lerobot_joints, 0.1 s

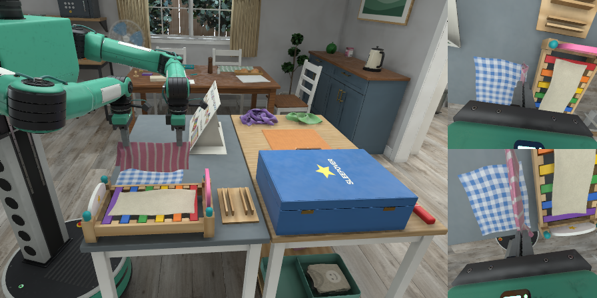R joints 86 20 -100 119 -99 82 -99, 419 -9 207, 0 0 -100, 32 -95 0, 3. L joints 76 22 -84 90 -103 92 85, 605 49 207, -1 1 -100, 31 -95 -1, 2. Torso joints 723. Base. Camera 957 -846 688, -18 87 -47, 97 22 4
{"right_j1.pos": 86.3, "right_j2.pos": 20.3, "right_j3.pos": -100.4, "right_j4.pos": 118.5, "right_j5.pos": -99.1, "right_j6.pos": 81.9, "right_j7.pos": -99.2, "right_grip.pos": 3, "left_j1.pos": 76.3, "left_j2.pos": 22.0, "left_j3.pos": -83.6, "left_j4.pos": 89.9, "left_j5.pos": -102.9, "left_j6.pos": 91.6, "left_j7.pos": 85.1, "left_grip.pos": 2, "t1.pos": 723.2, "forward.pos": 0.0, "left.pos": 0.0, "turn_left.pos": 0.0}

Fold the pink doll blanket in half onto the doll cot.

{"right_j1.pos": 86.3, "right_j2.pos": 20.1, "right_j3.pos": -100.4, "right_j4.pos": 118.5, "right_j5.pos": -99.1, "right_j6.pos": 82.0, "right_j7.pos": -99.1, "right_grip.pos": 5, "left_j1.pos": 76.3, "left_j2.pos": 22.2, "left_j3.pos": -83.6, "left_j4.pos": 90.1, "left_j5.pos": -102.9, "left_j6.pos": 91.6, "left_j7.pos": 85.1, "left_grip.pos": 0, "t1.pos": 723.2, "forward.pos": 16.4, "left.pos": -36.7, "turn_left.pos": 0.0}
